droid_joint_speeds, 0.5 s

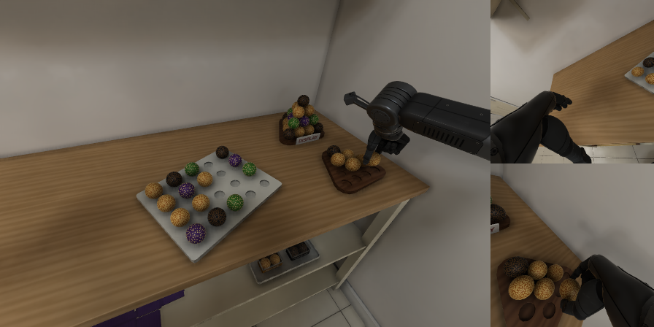R joints 124 67 -117 90 63 -88 91, 518 -527 82, 0 0 -100, 35 -94 0, 25, tips 15 18 125, 15 71 125, 7 45 62, -10 43 56, -22 41 51. L joints 149 68 -92 136 100 -111 91, 317 281 243, 0 0 -100, -88 -48 0, 96, tips 15 12 123, 21 -106 124, 4 -106 125, -13 -107 122, -28 -104 102. Torso joints 214. Base. Head -15 33. Camera 139 -23 450, 74 -21 -63, -25 -97 3

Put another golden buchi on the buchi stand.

[-0.15, -0.01, -0.02, -0.03, -0.05, 0.05, 0.18, 0.89, 0.000, 0.000, 0.000, 0.000, 0.000, 0.000, 0.000, 0.000, 0.000, 0.000, 0.000, 0.000, 0.000, 0.000, 0.000, 0.00, 0.00, 0.00, 0.00, 0.00, 0.00, 0.00, 0.00, 0.000, 0.000, 0.000, 0.000, 0.000, 0.000, 0.000, 0.000, 0.000, 0.000, 0.000, 0.000, 0.000, 0.000, 0.000, 0.000, 0.000, 0.000, 0.000, 0.00, 0.00]
